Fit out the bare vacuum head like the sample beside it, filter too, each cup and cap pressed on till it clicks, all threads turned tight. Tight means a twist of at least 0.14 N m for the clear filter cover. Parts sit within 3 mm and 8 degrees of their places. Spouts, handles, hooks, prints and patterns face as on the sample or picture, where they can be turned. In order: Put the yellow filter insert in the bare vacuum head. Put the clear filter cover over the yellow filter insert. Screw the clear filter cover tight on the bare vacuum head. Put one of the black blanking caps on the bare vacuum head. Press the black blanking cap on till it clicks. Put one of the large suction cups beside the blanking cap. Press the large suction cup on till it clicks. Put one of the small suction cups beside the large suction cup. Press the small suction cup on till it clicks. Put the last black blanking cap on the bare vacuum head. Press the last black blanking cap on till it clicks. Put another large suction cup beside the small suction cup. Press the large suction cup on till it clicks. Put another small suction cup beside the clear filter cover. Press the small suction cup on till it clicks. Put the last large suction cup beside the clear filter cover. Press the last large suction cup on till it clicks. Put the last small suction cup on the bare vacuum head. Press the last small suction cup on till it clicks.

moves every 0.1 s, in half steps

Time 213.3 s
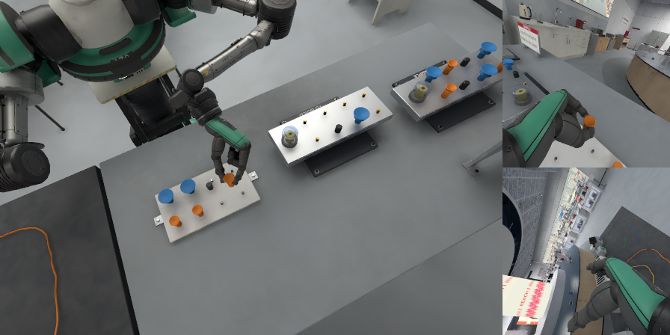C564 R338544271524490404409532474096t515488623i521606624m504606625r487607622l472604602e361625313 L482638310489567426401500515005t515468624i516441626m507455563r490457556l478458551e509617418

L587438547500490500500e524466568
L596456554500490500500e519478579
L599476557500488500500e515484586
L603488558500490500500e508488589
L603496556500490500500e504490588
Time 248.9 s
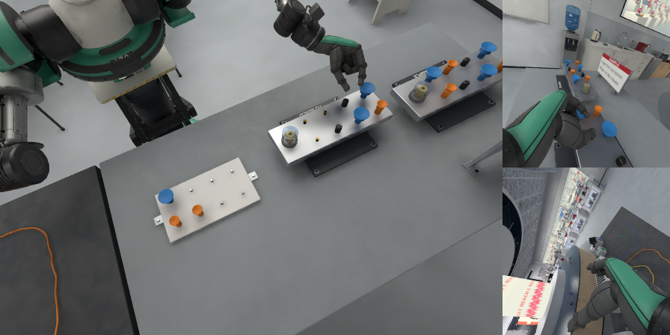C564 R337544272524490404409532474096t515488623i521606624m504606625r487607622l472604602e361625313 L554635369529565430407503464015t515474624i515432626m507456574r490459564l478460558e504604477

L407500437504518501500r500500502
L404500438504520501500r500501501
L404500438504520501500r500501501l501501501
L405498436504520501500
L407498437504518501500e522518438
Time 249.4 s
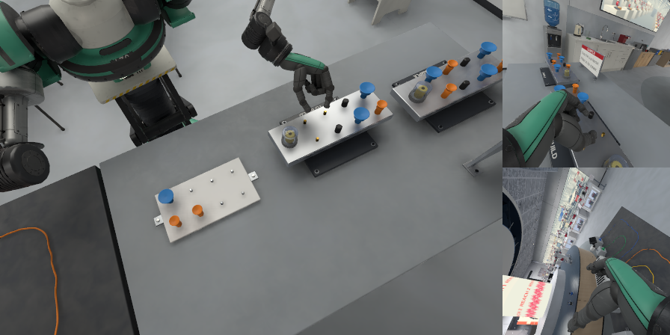C564 R338544272524490404409532474096t515488623i521606624m504606625r487607622l472604602e361625313 L532635355518567428403503478019t515477624i516430626m507456574r490460566l479461559e510609466

L407500437504518501500e520514429
L406500439504518501500
L404500438504520501500
L407498437503520503500
L407498437503518503500
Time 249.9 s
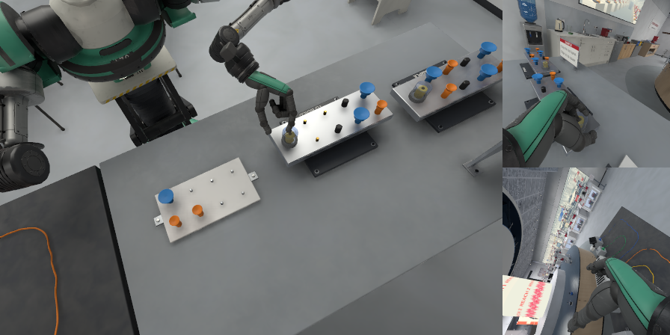C564 R338544271524490404409532474096t515488623i521606624m504606625r487607622l472604602e361625313 L508635339506570429400503494019t515477624i516430626m507456574r490460566l479461560e514613447

L407500437504518501500e499514409
L404502438502518501500e493510407
L404506438502516501500e487510408
L406512439504516501500e480514408
L408520439504518501500e474514415
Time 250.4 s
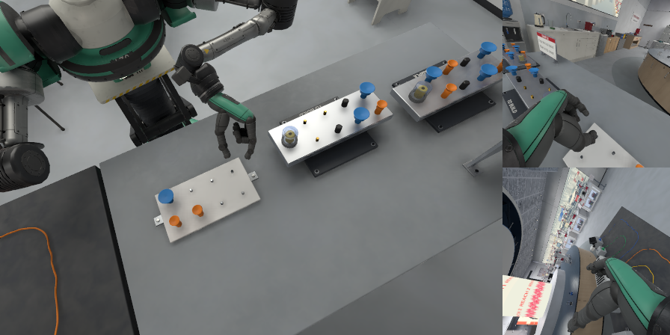C564 R338544271524490404409532474096t515488623i521606624m504606625r487607622l472604602e361625313 L484636323495572431400502509019t515477624i516430626m507456574r490460566l479461560e511616423

L414534443504522501500e473518427
L421540446504522501500e474520440
L433544454502518501500e476522450
L447542466501512502500e478520463
L463542476501510502500
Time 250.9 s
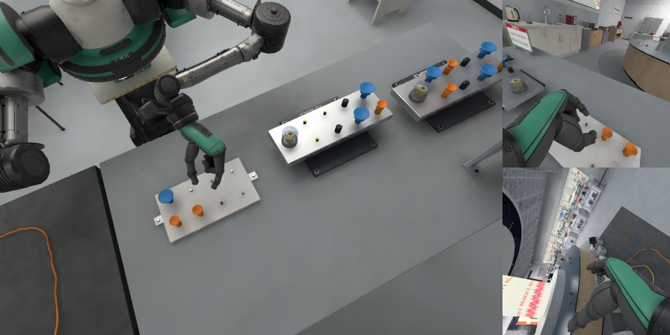C564 R338544271524490404409532474096t515488623i521606624m504606625r487607622l472604602e361625313 L463646309483574435403500525019t515477624i516430626m507456574r490460566l479461560e505621408

L479534486
L489526495
L496514499
hold
hold
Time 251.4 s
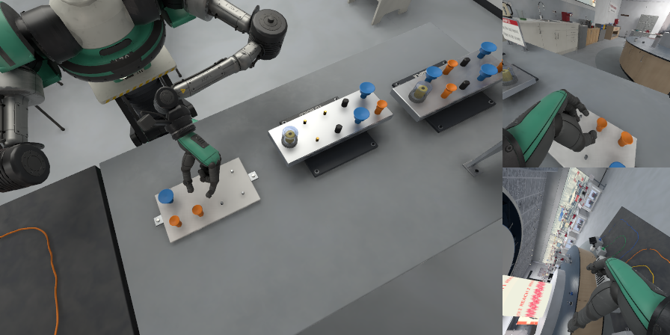C564 R338544271524490404409532474096t515488623i521606624m504606625r487607622l472604602e361625313 L460651307481574436404500528019t515477624i516430626m507456574r490460566l479461560e503624406

hold
hold
L500500500
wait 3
L498506493
L496514484
L492524473
L490528466
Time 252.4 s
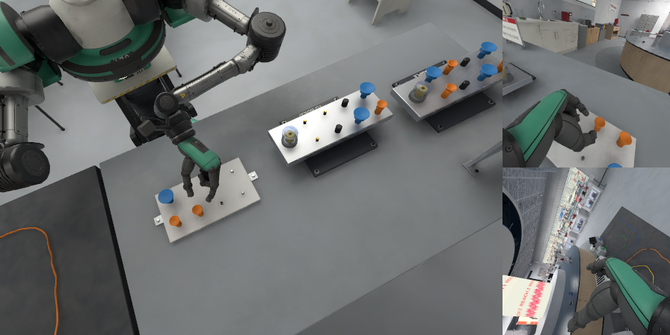C564 R338544271524490404409532474096t515488623i521606624m504606625r487607622l472604602e361625313 L459654304481574436404500528019t515477624i516430626m507456574r490460566l479461560e501625404

L490528468
L491522473t500498501i500504500
L494514482t500496501i500506500
L497508489t500496500e494496490
L499504496t500494500i500506500
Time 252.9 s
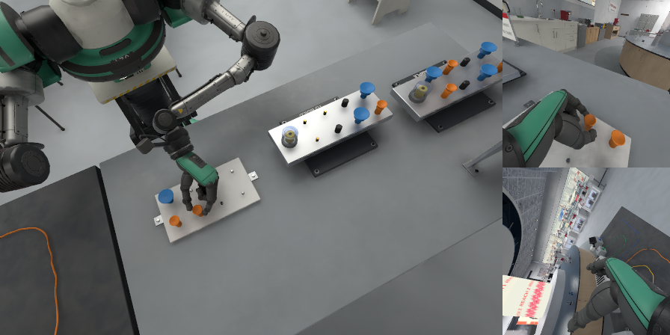C564 R338544271524490404409532474096t515488623i521606624m504606625r487607622l472604602e361625313 L457659298481574436404500528013t515474625i516435626m507456574r490460566l479461560e498627400

Lt500494500i500506500
Li500506500
Lt500495500i500502500
Li500501499
Lt500494498i501508497l500500499
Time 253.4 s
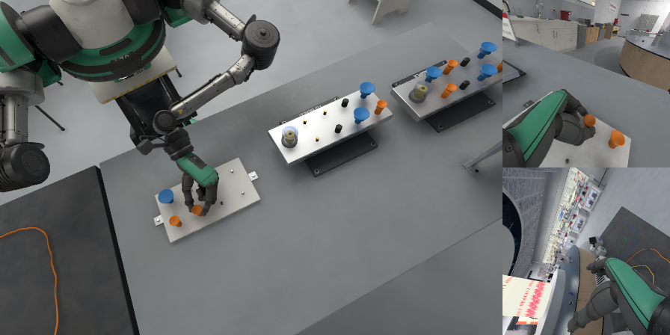C564 R338544271524490404409532474096t515488623i521606624m504606625r487607622l472604602e361625313 L457659298481574436404500528006t515468625i515438626m507456574r490460566l479461560e498627400

L498496499t500490496i502515495m500500497r500500497l500500498
L498490499t501486495i503518494l501500497
L498480501m500500497r500500497
L499474502m500500497r500500497l501499497
L499474502t502491498i502511497m500500497
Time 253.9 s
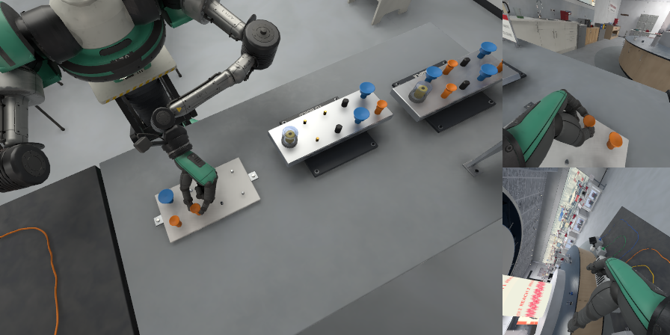C564 R338544271524490404409532474096t515488623i521606624m504606625r487607622l472604602e361625313 L457657298481574436404500528004t515467624i516441625m507456571r490460563l479461557e498626399

L500478500t501494498i501507498m500500497r500500497l500500498
L500486500m500500497r500500497l500500498
Lm500500497
Lr499499499l500499499
hold
hold
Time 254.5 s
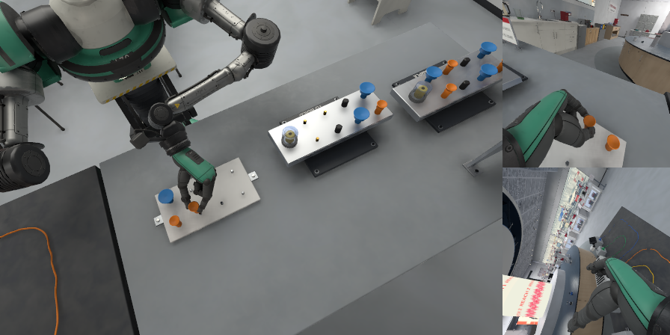C564 R338544271524490404409532474096t515488623i521606624m504606625r487607622l472604602e361625313 L457654298481574436404500528005t515468624i516441625m507456566r490459559l479460553e498625399

L503490503t501492498r500498499
L510478509
L521456516500498500500
L533438523500494500500e520468518
L547422533499492498500e529462530
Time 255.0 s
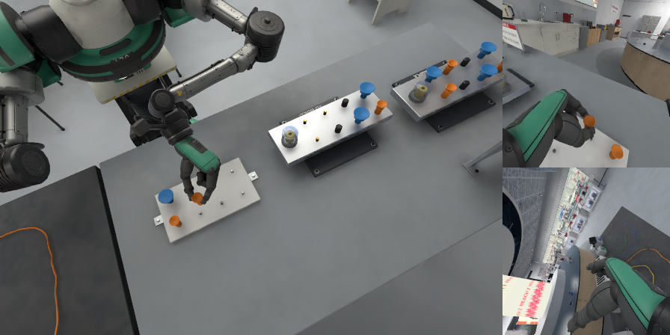C564 R338544271524490404409532474096t515488623i521606624m504606625r487607622l472604602e361625313 L462644301483574435403500526005t515468624i516441625m507456566r490458558l479460553e501622402

L561420545499492498500e534462544
L573430554498492499500e538470561
L584446559500492500500t501490498i501509498m500500499r500500499l500499499e538476576
L591466563500492500500t502489497i502510497m500499498e535484588
L595482566501492498500t501493498i501507498l500499499e533488597
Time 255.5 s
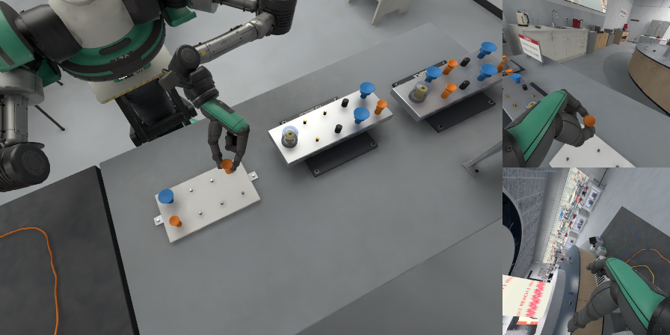C564 R338544271524490404409532474096t515488623i521606624m504606625r487607622l472604602e361625313 L482630315488574433402501519005t516468624i516441626m507455564r490458557l478459552e510614418

L596494568501492498500e527492604
L596496568499492498500m500501501e518490606
L596500568498492499500e509488608
L596500568498492499500
L598500569500492500500
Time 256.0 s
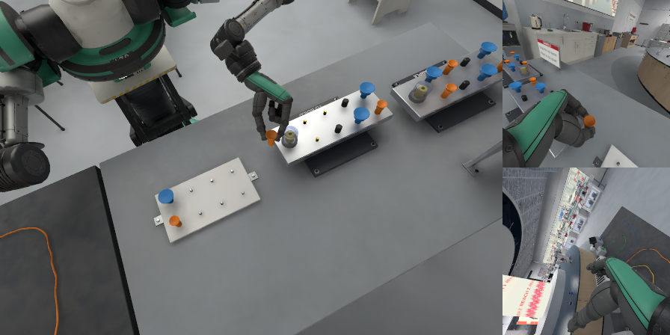C564 R338544271524490404409532474096t515488623i521606624m504606625r487607622l472604602e361625313 L507630332493573432401502512005t515468624i516441626m507456565r490458557l478458552e514612444

L598500567501492498500
L596502566501492498500
L593506565500492500500
L582516556498494499500
L567530546498496499500
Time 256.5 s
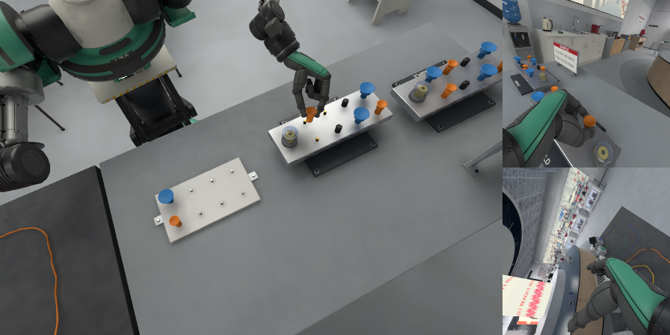C564 R338544271524490404409532474096t515488623i521606624m504606625r487607622l472604602e361625313 L529632348498572431400503506005t515468624i516441626m507456565r490458557l478458552e510607466

L544542530500496500500
L525546517
L509536506t501492498r500500501l501501501
L503522503
L500510500
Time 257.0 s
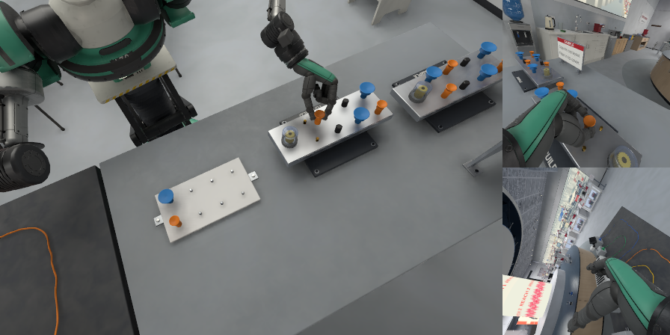C564 R338544271524490404409532474096t515488623i521606624m504606625r487607622l472604602e361625313 L534640351499573431400503505005t516468624i516441626m507456565r490458558l479459553e508607471

hold
hold
hold
hold
L498500491
L499502481
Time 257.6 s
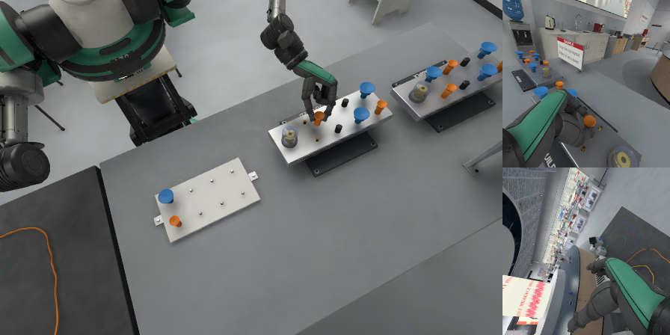C564 R338544271524490404409532474096t515488623i521606624m504606625r487607622l472604602e361625313 L534641350499573431400503505005t516468624i516441626m507456565r490458558l479459553e508607470

L497502470
L497502462
L497502464
L497502470
L499502481
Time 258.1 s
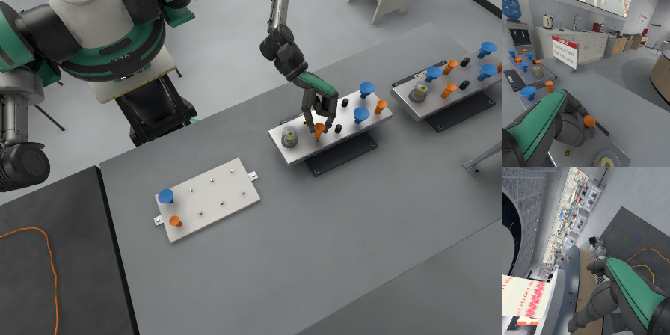C564 R338544271524490404409532474096t515488623i521606624m504606625r487607622l472604602e361625313 L534642342498573431400503505005t516468624i516441626m507456565r490458558l479459553e511611462

L501500490
L499502496
L500504500
L500508500
L500510500
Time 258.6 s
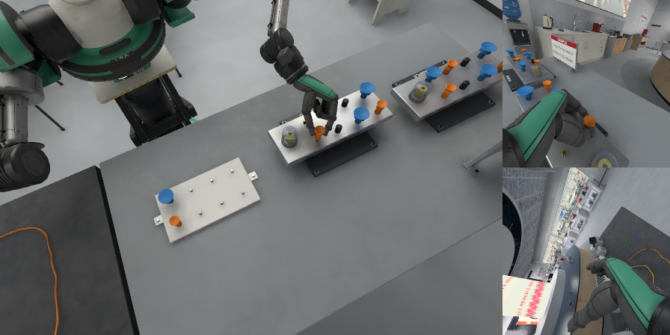C564 R338544271524490404409532474096t515488623i521606624m504606625r487607622l472604602e361625313 L534643341499573431400503505005t516468624i516441626m507456565r490458558l479459553e511611461

L500512500
L500514500
hold
hold
hold
L499502502t501494499i501505499
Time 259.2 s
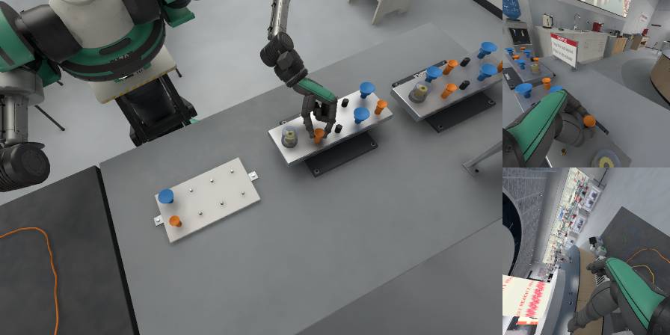C564 R338544271524490404409532474096t515488623i521606624m504606625r487607622l472604602e361625313 L534645341499573431400503505005t516468624i516441626m507456565r490458558l479459553e511612461

Lt500498500i500502500
Lt500501500i500499500
L499498504t500501500
L498496506t500502499i500498499
L499494510t500502500i499498500
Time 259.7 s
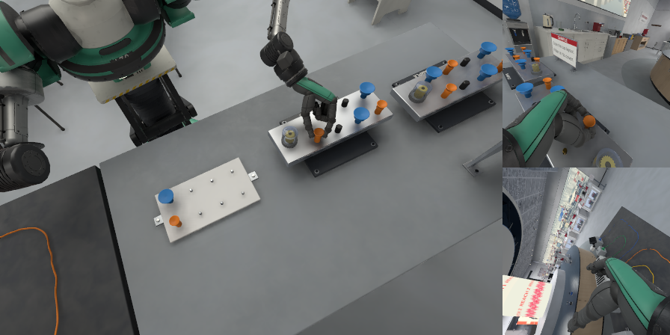C564 R338544271524490404409532474096t515488623i521606624m504606625r487607622l472604602e361625313 L534645342499573431400503505008t515470624i516439626m507456565r490458558l479459553e511612461

L500490516t500505500i499493500m500500501r500500501l500500501
L499486520m500499503r500502503l500501502
L500480515t500502500i500496499m499500504r500502504
L499476504t500495500i501506500m499501508r500501507l500501506
L500478494t500494500i501506500
